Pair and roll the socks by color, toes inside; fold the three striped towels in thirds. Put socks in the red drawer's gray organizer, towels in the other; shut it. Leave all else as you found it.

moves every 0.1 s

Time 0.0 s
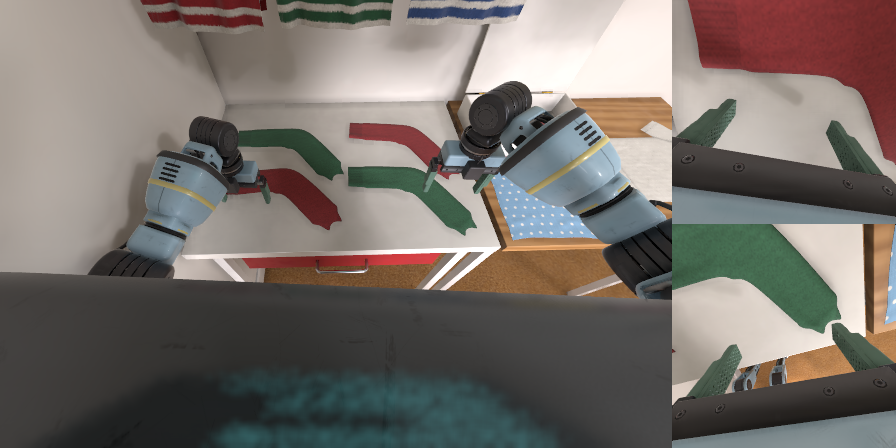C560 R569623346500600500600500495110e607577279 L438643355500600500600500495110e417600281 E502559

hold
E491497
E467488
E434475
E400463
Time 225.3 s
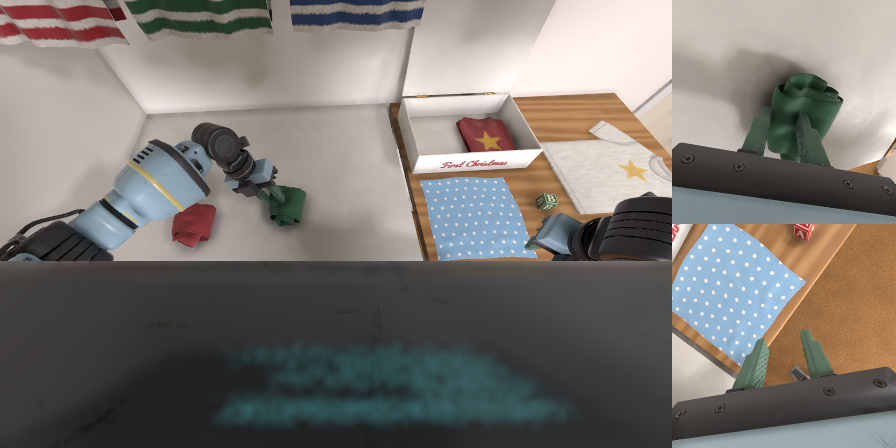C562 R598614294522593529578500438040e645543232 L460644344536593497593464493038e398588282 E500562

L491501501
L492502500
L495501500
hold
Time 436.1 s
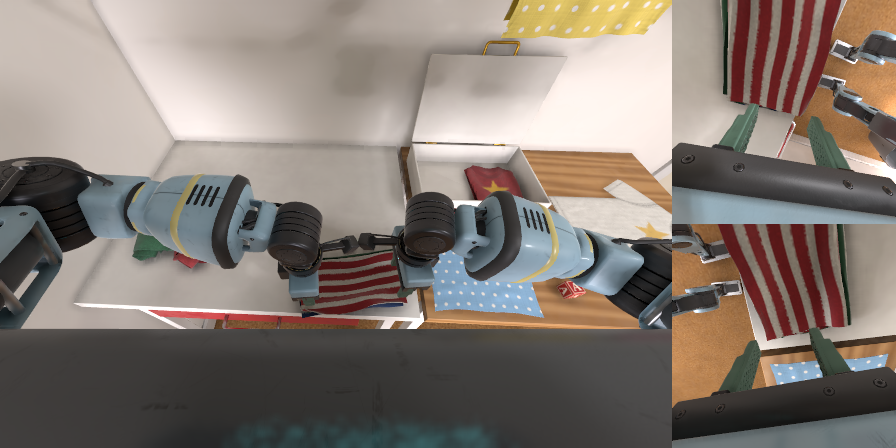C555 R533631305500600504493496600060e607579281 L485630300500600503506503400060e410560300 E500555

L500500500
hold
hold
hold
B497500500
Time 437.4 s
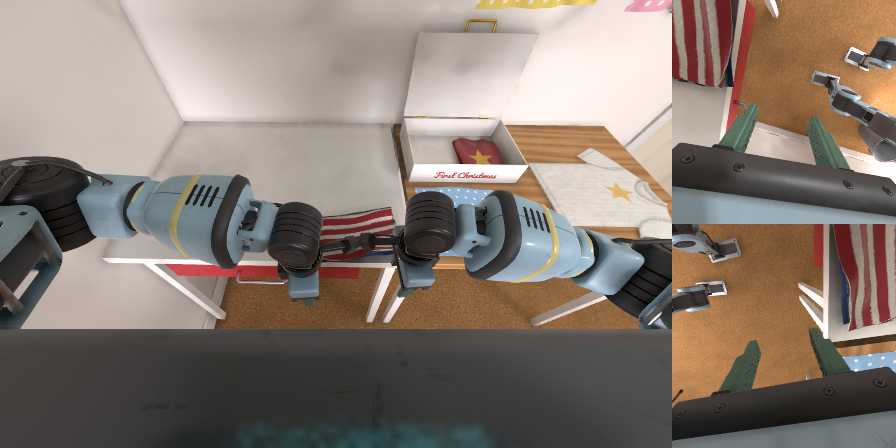C555 R533631305500600503493497600060e607579284 L485630300500600503506503400060e410560304 E500555

B436508494
B440507494
B446507494
B455506495
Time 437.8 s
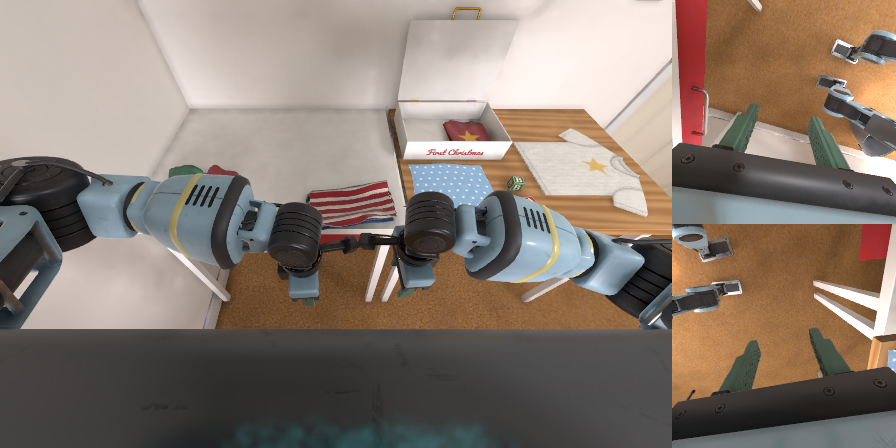C555 R533631305500600504493496600060e607579284 L485630300500600504506504400060e410560303 E500555

B464505496
B475503498
L500501502 B488501499
hold
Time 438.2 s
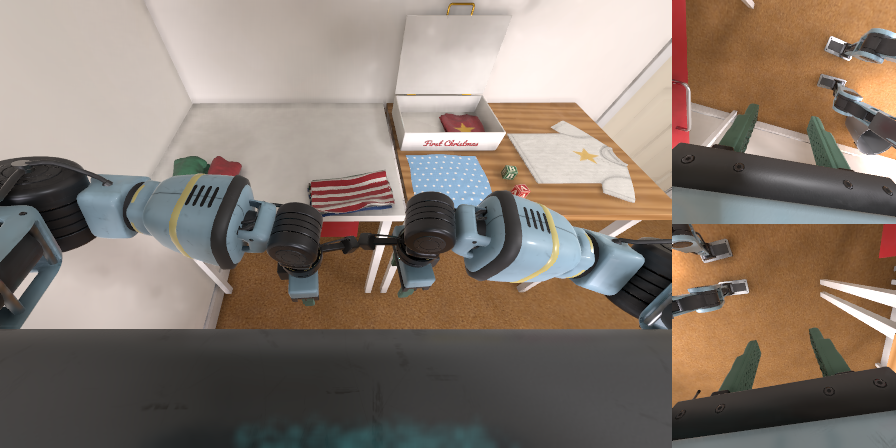C555 R533631305500600504493496600060e608579282 L485630300500600504506504400060e410560301 E500555

hold
hold
hold
hold
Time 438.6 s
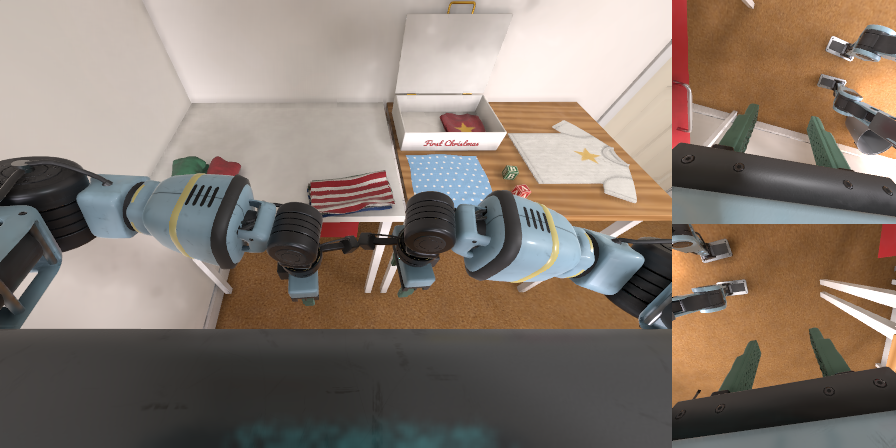C555 R533631305500600503493497600060e607579281 L485630300500600503506503400060e410560300 E500555

hold
hold
L491505511505501500496
L482510521511502501500
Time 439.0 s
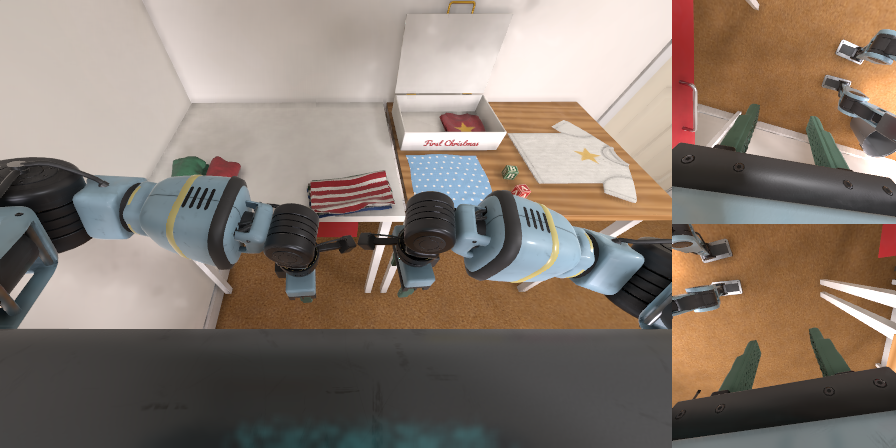C555 R533631305500600503493497600060e607579281 L482632303500600509505509401056e408560300 E500555

L477512525513502501496
L478512525513502500496
L478512525513502500496
L478511525514502501500
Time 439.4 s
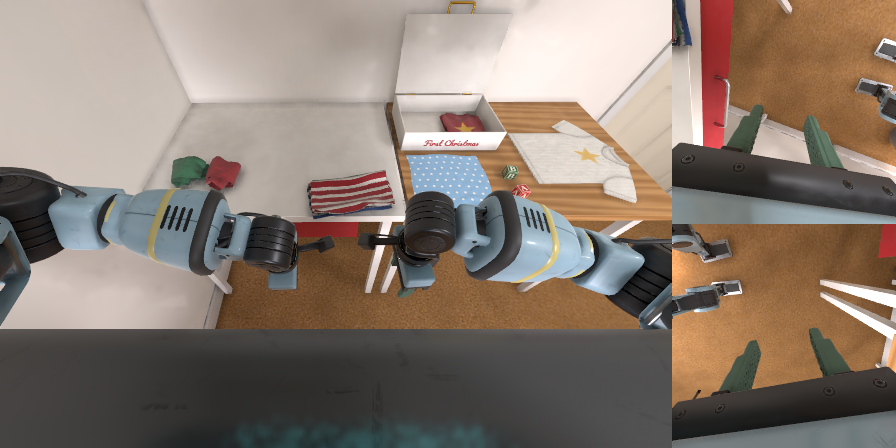C555 R533631305500600503493497600060e607579281 L473637314500596528502528404050e401561296 E500555

L478511525514502501500
L479511525513502501500
L478511525513502501500e487502492
L478512524513501500500
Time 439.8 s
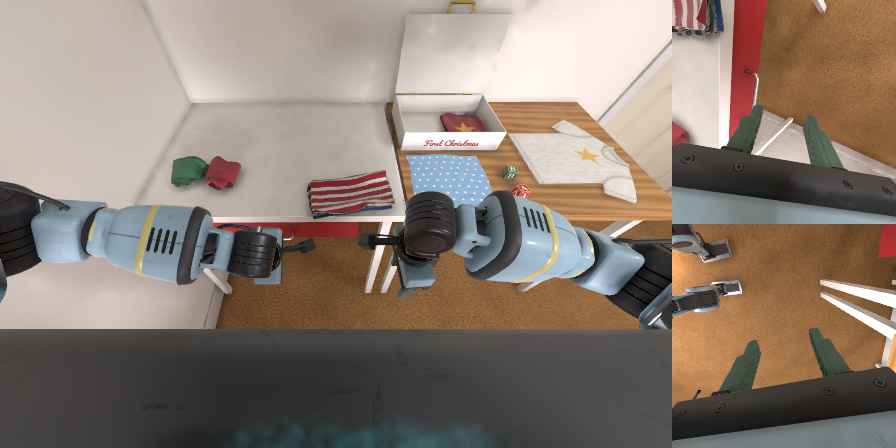C555 R533631305500600503493497600060e607579281 L464642324500589546499546411050e395562293 E500555

L479516523514501500500
L478520522515501500500
L478522521516500500500
L479522520516500500500
